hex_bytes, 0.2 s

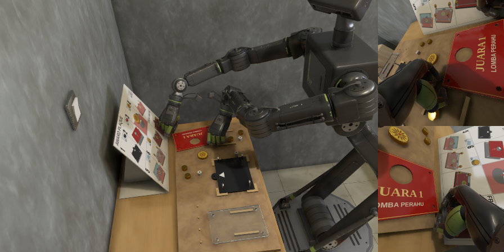R -191 973 1267, -16 99 5, -39 -2 -92, 10, tips 17 29 106, 18 65 107, 6 43 74, -10 40 66, -22 39 59. L 10 978 1178, -1 100 0, 64 0 77, 9, tips 18 -29 106, 18 -64 108, 6 -43 74, -10 -40 66, -21 -39 60. Base. Camera 992, -7 59 80, 99 11 0

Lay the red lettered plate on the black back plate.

7FE804812800800800E5B8008008008008008008008008008008008008008008007FE7FE80A800800800E65800800800800800800800800800800800800800800800800800800
